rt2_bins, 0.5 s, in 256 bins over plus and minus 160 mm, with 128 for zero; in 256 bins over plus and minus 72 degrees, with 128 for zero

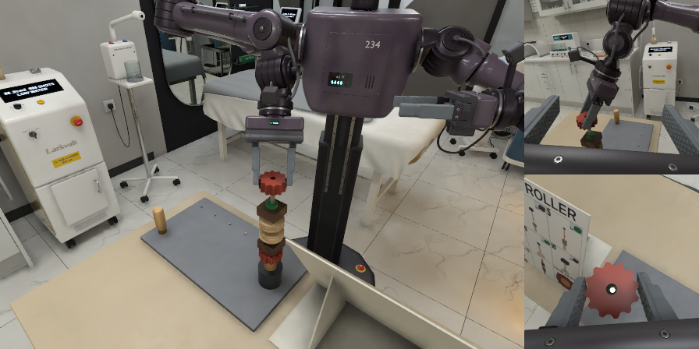R 526 -130 1114, 53 11 -84, 20 -98 0, 54. L 449 84 1259, -4 -100 -7, -98 6 -21, 110. Base. Camera 1015 -24 1448, -81 -21 -54, -26 97 1

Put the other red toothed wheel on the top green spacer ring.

0 128 128 101 128 128 128 103 128 128 128 128 128 128 0 128 128 128
